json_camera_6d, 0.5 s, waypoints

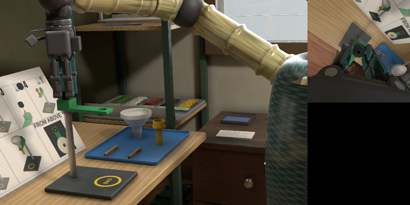R -224 -35 1182, 5 97 23, 3 -23 97, 31. Camera 487, -5 -97 -24
{"arm": {"position": [-0.224, -0.035, 1.182], "rotation": [-0.998, 0.046, 0.042, 0.030, -0.233, 0.972], "gripper": 0.031}}

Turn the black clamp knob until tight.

{"arm": {"position": [-0.224, -0.035, 1.182], "rotation": [-0.478, -0.180, 0.860, 0.876, -0.167, 0.452], "gripper": 0.000}}
